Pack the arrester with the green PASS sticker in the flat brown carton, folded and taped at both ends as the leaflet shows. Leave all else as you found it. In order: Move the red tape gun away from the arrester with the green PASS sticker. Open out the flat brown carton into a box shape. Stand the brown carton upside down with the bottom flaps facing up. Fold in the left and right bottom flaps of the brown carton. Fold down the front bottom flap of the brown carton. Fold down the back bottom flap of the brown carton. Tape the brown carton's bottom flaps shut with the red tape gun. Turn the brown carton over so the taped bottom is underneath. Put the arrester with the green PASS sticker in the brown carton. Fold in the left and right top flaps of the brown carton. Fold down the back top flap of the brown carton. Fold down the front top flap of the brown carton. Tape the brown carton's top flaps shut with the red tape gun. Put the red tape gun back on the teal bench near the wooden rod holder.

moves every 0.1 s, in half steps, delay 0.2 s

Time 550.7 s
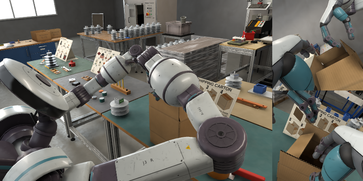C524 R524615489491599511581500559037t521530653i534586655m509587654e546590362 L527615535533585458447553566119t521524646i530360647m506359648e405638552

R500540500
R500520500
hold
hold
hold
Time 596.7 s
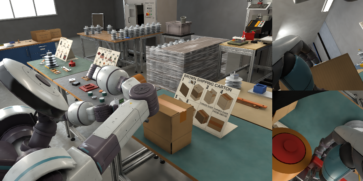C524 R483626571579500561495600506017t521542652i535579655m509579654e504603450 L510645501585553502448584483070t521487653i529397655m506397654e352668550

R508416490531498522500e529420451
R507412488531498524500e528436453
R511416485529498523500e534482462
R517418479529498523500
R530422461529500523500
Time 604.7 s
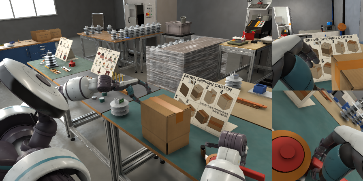C524 R604688438512599499564493577017t521540653i533576653m509576653e525698343 L504641546564575484435543437070t521487653i529397655m506397654e340641556

hold
hold
Rt501512497i499494499m500496499 Lt500496500i500503500m500503500
R500500500t499500500i500500501m500499500 Lt500495500i500505500m500505500
R500498500t500499500i500501500m500501500
R500488500 Lt500493500i500504500
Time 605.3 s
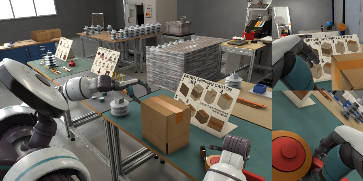C524 R604688437510599500564493576018t520540653i533577654m509577654e525698343 L504641546565575484435543437067t521485653i529398655m506399654e340641556

R498452500t500500499i500501499m500501500 Lt500500501i500501500
R494412504504500500500t500499500m500501500 Lt500501500
R477398515512502501500t500495500i500505500m500505500
R456412530520504501500t501491500i500510500m500509500
R438436541528506501500t501489500i500512501m500511500
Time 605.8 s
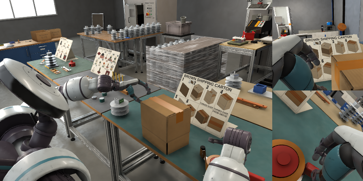C524 R603677438510599502564492576022t520537653i533579654m509579654e528694345 L504641546564575484435543437060t521482653i529402655m506402654e340641556

R427452548534506502500t501488500i500512500m500511500
R421466550538506504500t501488500i500512500m500511500
R419470552538506504500i500507500
R419472552538506502500
R419472554538506502500i500499500
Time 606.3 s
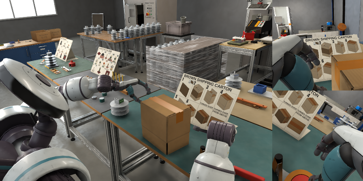C524 R585662451510595531568471567059t521519653i533599654m509597654e522702353 L504641546564575484435543437060t521482653i529402655m506402654e340641556

R421472554538506502500
R421472554536506504500 L500502500
R419472554536506504500 L502514500502506492500
R419472554538506502500 L506528500507512486500
R419474556538506502500e413558564 L506538500509516482500
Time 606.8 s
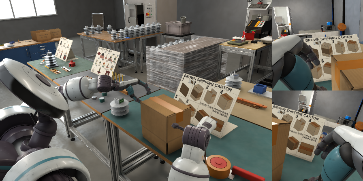C524 R567654464510582556572455553061t522518653i533598654m509598654e511713361 L504642546565575484435543438060t521482653i529402655m506402654e340641556

R423476552536506502500e423548548 L506536500507516482500
R450484536524504501500e455526522 L504524500505512486500
R481494513
hold
L500500498
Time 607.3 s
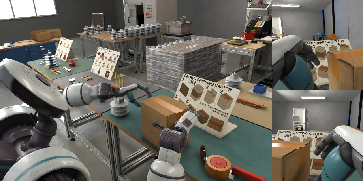C524 R550648476513565575575444536061t522518653i533598654m509598654e494725373 L505648546572567480435555448060t521482653i529402655m506402654e336645554

hold
hold
hold
R498502502 L500498500
hold
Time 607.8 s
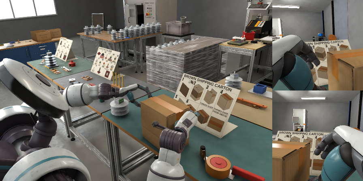C524 R551648476512565575575444536061t522518653i533598654m509598654e494725373 L505648546572567480435555448060t521482653i529402655m506402654e336645554

L498500502
hold
hold
hold
Re513494483
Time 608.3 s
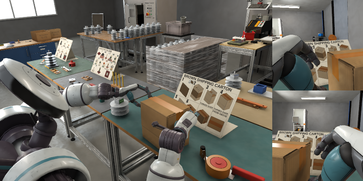C524 R550648476512565575575444536061t522518653i533598654m509598654e494725373 L505648546572567480435555448060t521482653i529402655m506402654e336645554

Re534484452
Re554472427
Re558464419
Re558460421
Re556456423
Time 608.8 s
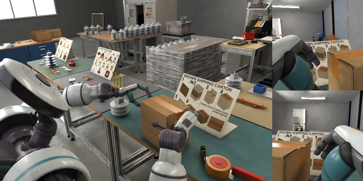C524 R550648476513565575575444536061t522518653i533598654m509598654e499722365 L505648546572567480435555448060t521482653i529402655m506402654e336645554

Re554452425 L500500500
R502500498e552446429
Re550444430
Re547440434
Re545438440
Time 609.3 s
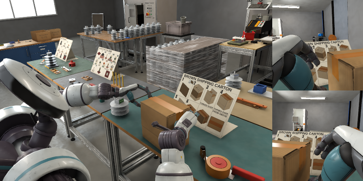C524 R550648476513565575575444536061t522518653i533598654m509598654e516708343 L505648546572567480435555448060t521482653i529402655m506402654e336645554

Re543434444
Re539432446
Re537430450
Re534432454
Re534432460
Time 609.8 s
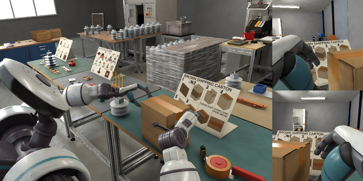C524 R550648476512565575575444536061t522518653i533598654m509598654e524695332 L505648546572567480435555448060t521482653i529402655m506402654e336645554

Re532428462
R502498498500500500500e528430465
Re524432469
Re521436473
Re521436475
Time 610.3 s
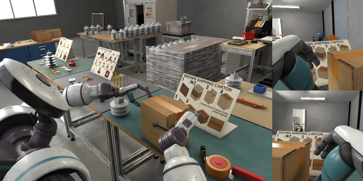C524 R550648476513565575575444536061t522518653i533598654m509598654e532678322 L505648546572567480435555448060t521482653i529402655m506402654e336645554

Re519436479
Re517438481
Re515440483
Re515442487
Re513444487
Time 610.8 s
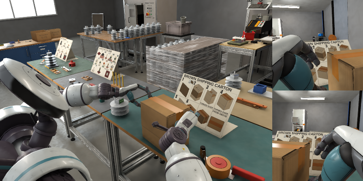C524 R550648476513565575575444536061t522518653i533598654m509598654e537662316 L505648546572567480435555448060t521482653i529402655m506402654e336645554

Re511446489
Re508448490
Re508448492
Re508450492
Re506458494
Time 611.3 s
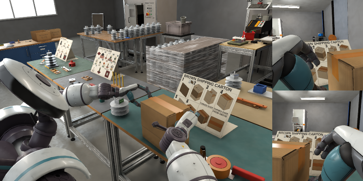C524 R550648476512565575575444536061t522518653i533598654m509598654e540649313 L505648546572567480435555448060t521482653i529402655m506402654e336645554

hold
hold
hold
R498510504508496490500 L502510496505502488500
R494520508517494481500 L505518490509504476500e493546488
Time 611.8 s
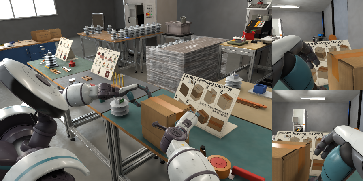C524 R550648476512565575575444536061t522518653i533598654m509598654e541641313 L505648546572567480435555448060t521482653i529402655m506402654e336645554

R490528509523492477500 L505530484509508472500
R490524509523492479500 L507524484510508470500
R492526510523492479500 L507526486510508470500
R491526512523492477500e482566501 L507526486512508469500e508622456
R489530513525490475500e478572505 L507528486512508469500e515634445
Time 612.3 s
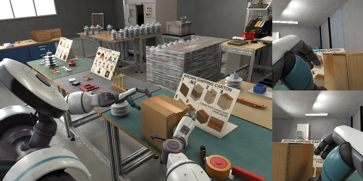C524 R549652478517551584564429530061t522518653i533598654m509598654e539651311 L507652543583553481444570456060t521482653i529402655m506402654e335657551

R487526515521492481500 L509526482509506472500e521624445
R485520521515494487500 L513520481507504480500e524596455
R487506519 L511508483e521556473
L507502490500500496500e511524487
Li501500500
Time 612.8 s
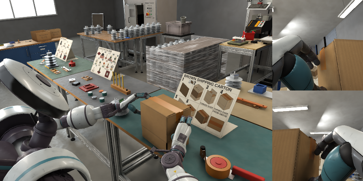C524 R546657483518534592549416521061t522518653i533598654m509598654e535666313 L509657539591537480459584465060t521482653i529402655m506402654e338684540

Ri502499501
hold
R498494504498498502500 L504494494498502502500t502500500i502500500
R498474504493498510500 L504474494492502510500t503500501
R498452504487498517500i502499500 L504454494487502519500e497398556
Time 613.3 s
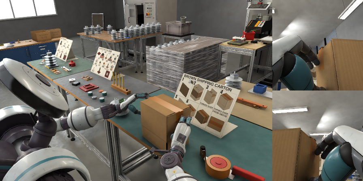C524 R546656483519534592550416521061t521517653i533599655m509598654e534667314 L509657539591536481459584464060t520483653i529402655m506402654e339686539

R498448506483498523500 L504448496485502525500e497374562
R498466506480496529500i503499500 L504466496480502529500t504499500i502499500e497372554
R502482506478494535500 L504482496476502533500e502384542
R504488506478492537500 L506492496474504535500e508402532
R504488506478492537500 L506492496472504535500t505499500
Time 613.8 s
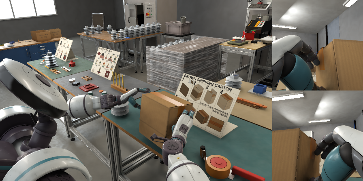C524 R547649483510546588564429529061t520518653i533598655m509598654e539655314 L510649539584548475446570454060t520483654i530402654m506402654e339665549

R504490506478492535500t502500501 L506492496472504535500
R502490506478492535500 L506492498474502533500i502500501
R504492508478494535500 L508492498474502533500
R504492508478494537500 L508494496472502533500
R504492508478494537500e513442521 L508494496472502535500
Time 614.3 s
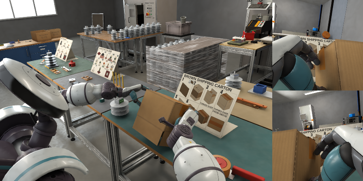C524 R548647483487561578582462543061t521518654i534598655m509598654e543637315 L510647539566563459428538441060t521482653i530402655m506402654e342643556

R504492506480494537500e511446521 L508494494472502533500i501500500e540476510
R504494508482494537500t502501500 L508494494470502531500e540480508
R504494508486494537500 L508496496469502526500e538484506
R502502506492496540500 L506504496465502522500
R502504506496496540500 L506508496461502518500t504500500
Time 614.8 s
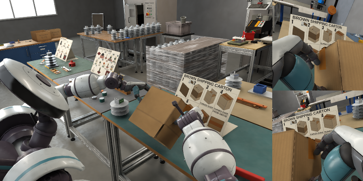C524 R550646484466565568587494549061t521518654i534598655m509598654e545627318 L511646539551565444423506437060t521482653i530402655m506402654e349638558

R504504506500498540500i501499500 L506508496459500516500
R502504506500498542500 L506508496459498514500i500501500
R500508506500500542500 L504506494461496514500
R500508506500502542500t503500500 L504506494461494514500
R500506506500504540500t503500499i500499500 L504508494461494514500
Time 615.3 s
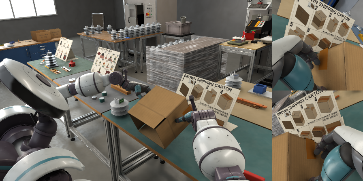C524 R551647484444551566583526550060t521518654i534599655m509598654e545627321 L512647539544550425425475439060t522482653i530402655m506402654e355639558

R498508506498504540500 L504510492461492516500e510504501
R498508506498506540500t504500500e502508508 L504510492461490516500t503500500e508502500
R496508504498508542500i500498500 L502508492461490516500e504500500
R496506504498510540500 L500508492463488516500e502508498
R496508504496510540500 L500506492463486516500t502500500e500502500
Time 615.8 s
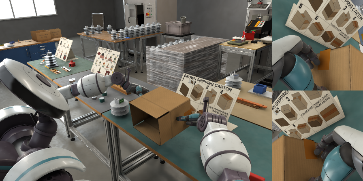C524 R552648484433530568571553546061t521518653i534599655m509598654e546630322 L512648539545529415434447447060t522482653i530402655m506402654e357641558

R496504506496512540500 L501506490463486516500
R496506504494514540500 L501508490465484516500t501500500
R494506504494514538500 L501506490467484516500
R494506502492514536500 L499506490467482518500t500500501i500502500
R494508502490516536500t501501501 L499508490467482520500t499501501
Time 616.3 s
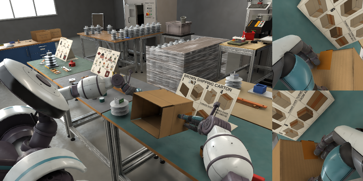C524 R552649485434509575553576538061t523517653i534598655m509598654e546633322 L512649539553509416448424460060t523482653i530401655m506402654e356642558

R494510502488518535500 L499510490469480520500
R494516500486518533500t500501500i500501500e500486498 L498514492473480523500t499501500
R496516500484518531500m500500501 L498518492475480525500t499501500
R496516500480520531500t499500500 L497520490477478527500
R496518500478520531500 L496520492477478529500t498500500i500499500
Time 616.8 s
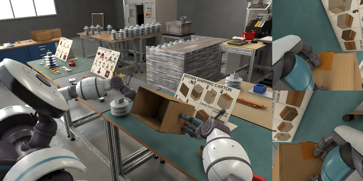C524 R552651484444498583532592524059t523519653i534597655m509599654e545633321 L512651538566498425469408475060t523482654i530403655m506402654e353641558

R494518500479520529500t499499500 L496518492477478529500
R496518500479520529500m500499500 L498518492479478529500e506474504
R494516500479520527500t499499500m500499500 L498518492480478529500m500499501e508472504
R494514502477520527500t499499500 L498516492480478531500e512480503
R494514502477520527500t499498500 L499516490480478531500t499500499e516480503
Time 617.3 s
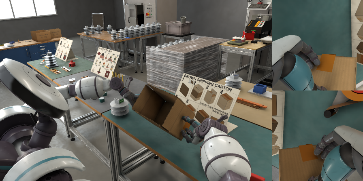C524 R553656484460501592510599503060t522519653i534598655m509599655e546629321 L511656538579502439495401490060t521483654i530402655m506402654e353638558

R496514502475518525500m500498500 L501516490482480533500e520466505
R496516502473518525500 L501516490484480533500
R496514504473516525500t499499500e508476530 L500516492484482533500
R496524504473512527500e508480534 L500528494480486535500
R496532506473508529500e510488543 L502536496478492535500m500501500
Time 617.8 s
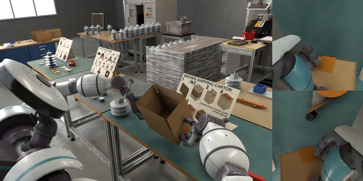C524 R553661483475516596485597480061t522517653i534598655m509598654e547624326 L511661537587518454524403509060t521482653i530402655m506401655e357630559

R498540506470506531500t499500500 L504542498478494537500
R498546506472506531500 L504546498478496535500t499501501
R498552504477504525500m499499500 L504554498482496529500
R496552504483502517500 L502554496487498521500
R498532504 L502534496m500500499
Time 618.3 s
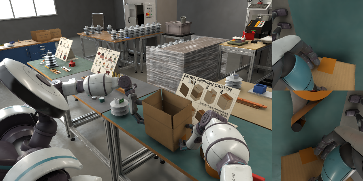C524 R553672484475532591461583460061t522517653i534598655m509598654e549623336 L511672538583534455549417527060t522482653i530402655m506402655e367631560

R496510504498500504500t498500500 Lt498500500
R496500502
Rt499501499m500502501 L500500494t497498500m500500501
Rm500502501 Lt496498500
Lt496497499
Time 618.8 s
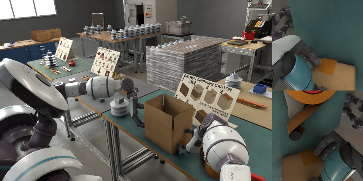C524 R553677483474534590458580457060t521517653i534598655m509596654e550625338 L511676538582536455552420530062t523484654i530402655m506402654e369632559

Rt500499500i500501500m500504501 Lt496498499i500498500m500498500
R502498498t501495501i500504500m500508501 L496500502t496503499i500495500m500495499
R508496490502500500500t501492501i500508500m500513501 L492496510t495507500i500492500m500492500
R515484483512492497500m500512501 L485484517501510488500t497508500m500494500
R519468479526482491500m500503500e494510466 L485468521501520472500t501504500
R521460479537474488500m500498499e492518462 L483462525504526462500t503501500
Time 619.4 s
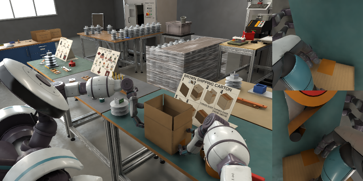C524 R554676482474534590458581458073t521512653i534604655m509607655e549625337 L510676539581536454552420530072t519488653i530396655m506395655e368632559

R521456481539470486500e492520466 L485456525504528460500
R521460483537470484500e493520474 L489460523506530460500
R519462487537470484500 L493462520508530460500
R514466493535468482500 L497466516510530460500
R510468497533468480500 L499468512512530463500
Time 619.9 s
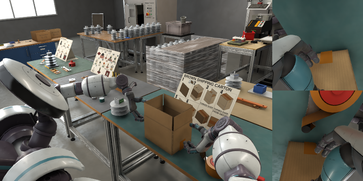C524 R558665478455511589477594477076t521510653i534606655m509607654e548629330 L507665544576512436529406517076t521490653i530394655m506394655e361635559

R512468499529470475500 L499470512516530465500e512504501
R510470499525468473500 L499468510518532467500
R512466499523468471500 L499466510521532471500
R510464499520468469500 L501466510525532473500
R510464497518470467500 L501464512529530475500
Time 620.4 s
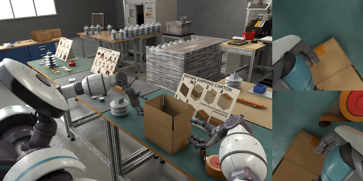C524 R561656476431502572503600501076t521510653i534606655m509607654e548633332 L505656546555501417499400498076t521490653i530394655m506394655e364638559

R510460499516470465500e505478520 L501464510529530475500
R508462498514470465500e505472520 L500460508531530478500
R508460498512470463500 L500460508533530480500
R508462496510472460500 L500460508535528480500
R506460498510474460500 L500460508535528482500
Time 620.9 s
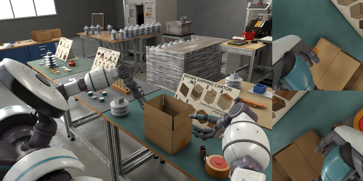C524 R562648475418514555528595517076t521510653i534606655m509607654e549629336 L504648548535514407477405477076t521490653i530394655m506394655e369636559

R508466498506488458500 L481468523541526488500e504462502
R510478501500504454500 L460474544548522494500e486454503
R512486501498516452500 L441480559552518497500e464458502
R508488504500520452500 L437480559552518499500e460464500
R512492505500522454500 L439484559552518499500e458466500
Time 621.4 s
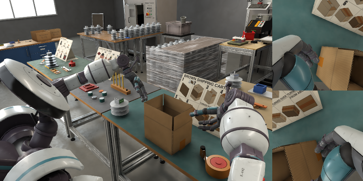C524 R565642474423543547558578524076t521510653i534606655m509607654e549622337 L499641555517544412460421453076t521490653i530394655m506394655e371627560

R512494505500520454500 L443488557554518499500
R512496505498520454500 L441488557554518499500
R510494505498520452500 L439486557554518501500
R508492506500520452500 L437486557554518501500
R508494506500520452500 L439488555552520499500
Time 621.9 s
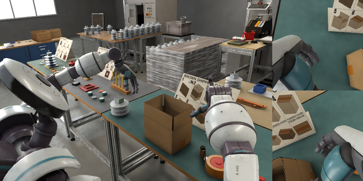C524 R570641475454568557587548512076t521510653i534606655m509607654e548615330 L483639571507578438449449430076t521490653i530394655m506394655e360620560

R508496506500520452500e500484504 L439488553552520499500e430486490
R508498506500520452500e501486510 L439490555552518499500e454488494
R508498506500520454500 L437492555554518499500e425498486
R510500508498520454500 L439494553552518499500
R510502508498520454500 L456496536536512500500
